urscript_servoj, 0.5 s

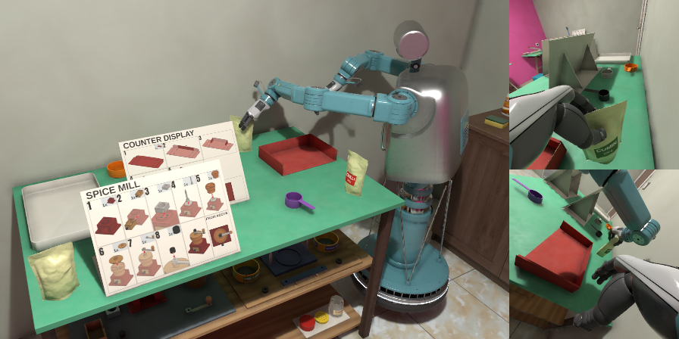R joints 102 25 -82 118 66 -71 48, 457 21 163, 0 0 -100, 67 74 0, 73, tips 15 3 124, 21 91 125, 4 90 126. L joints 104 16 -103 52 52 -91 151, 734 290 125, 53 11 -84, 20 -98 0, 19, tips 15 -29 124, 21 -62 125, 4 -64 125. Torso joints 206. Base. Camera -243 1838 936, 44 -75 -49, -86 -52 2
servoj([1.7825, 0.4420, -1.4394, 2.0625, 1.1523, -1.2390, 0.8436]) # right
rq_move(62) # right
set_thumb([0.015, 0.003, 0.124]) # right
set_index([0.021, 0.091, 0.125]) # right
set_middle([0.004, 0.090, 0.126]) # right
servoj([1.8081, 0.2822, -1.7969, 0.9044, 0.8991, -1.5957, 2.6385]) # left
rq_move(205) # left
set_thumb([0.015, -0.029, 0.124]) # left
set_index([0.021, -0.062, 0.125]) # left
set_middle([0.004, -0.064, 0.125]) # left
set_torso([0.206])
set_base([0.000, 0.000, 0.0000])

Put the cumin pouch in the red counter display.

servoj([1.7844, 0.4421, -1.4381, 2.0637, 1.1537, -1.2404, 0.8443]) # right
rq_move(63) # right
set_middle([0.004, 0.090, 0.125]) # right
servoj([1.9139, 0.2899, -1.8060, 0.9228, 0.9602, -1.6478, 2.5839]) # left
rq_move(249) # left
set_thumb([0.018, -0.058, 0.112]) # left
set_index([0.020, -0.042, 0.117]) # left
set_middle([0.004, -0.052, 0.120]) # left
set_base([0.000, 0.000, -0.0002])
